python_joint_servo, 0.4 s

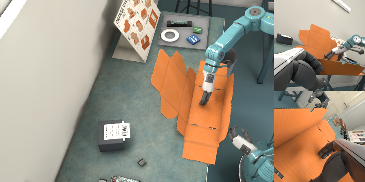R joints 92 36 -92 96 96 -46 -41, 531 -63 817, 17 2 -99, -1 100 2, 77, tips 14 0 124, 21 92 125, 4 92 125. L joints -20 24 4 138 78 -39 9, 361 118 853, 11 -91 -40, -97 -1 -25, 20, tips 15 -29 125, 21 -64 125, 4 -65 125. Torso joints 205. Base. Camera 577 889 2114, 18 -57 -80, -97 -23 -5
right.servo_j([1.599, 0.632, -1.603, 1.668, 1.678, -0.805, -0.717])
right.gripper.move(0.077)
right.move_thumb(0.014, 0.000, 0.124)
right.move_index(0.021, 0.092, 0.125)
right.move_middle(0.004, 0.092, 0.125)
left.servo_j([-0.355, 0.414, 0.068, 2.411, 1.367, -0.679, 0.152])
left.gripper.move(0.020)
left.move_thumb(0.015, -0.029, 0.125)
left.move_index(0.021, -0.064, 0.125)
left.move_middle(0.004, -0.065, 0.125)
torso.move(0.205)
base.move(0.000, 0.000, 0.000)

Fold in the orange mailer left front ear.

right.servo_j([1.562, 0.640, -1.598, 1.648, 1.702, -0.785, -0.770])
right.gripper.move(0.075)
right.move_thumb(0.015, 0.002, 0.125)
left.servo_j([-0.294, 0.541, 0.154, 2.269, 1.659, -0.824, 0.262])
left.gripper.move(0.021)
left.move_thumb(0.015, -0.028, 0.125)
